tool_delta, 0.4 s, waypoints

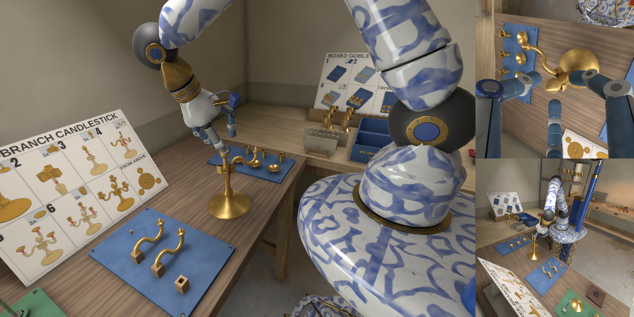R -46 239 508, 38 87 31, -69 49 -53, 40, tips 0 -27 146, 25 14 147, -24 14 147. Base. Camera 1274, -2 50 87, 100 5 0

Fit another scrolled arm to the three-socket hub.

R535661514499486475500t500500500i500500500m500500500 B500500500
